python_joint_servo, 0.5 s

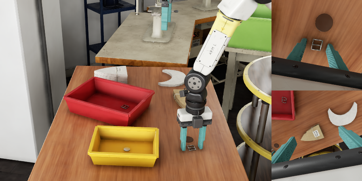R joints -14 29 0 83 -10 70 17, 630 -56 334, 0 0 -100, 0 -100 0, 110. L joints 34 42 8 119 -43 20 -57, 474 348 14, 0 0 -100, -94 -35 0, 52. Camera 464 1446 777, 17 -88 -45, -98 -20 1
right.servo_j([-0.244, 0.514, 0.000, 1.454, -0.167, 1.214, 0.305])
right.gripper.move(0.110)
left.servo_j([0.591, 0.728, 0.138, 2.080, -0.744, 0.349, -0.996])
left.gripper.move(0.052)

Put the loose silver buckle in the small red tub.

right.servo_j([-0.244, 0.515, 0.000, 1.453, -0.166, 1.215, 0.305])
left.servo_j([0.588, 0.735, 0.133, 2.077, -0.748, 0.342, -0.993])
left.gripper.move(0.012)
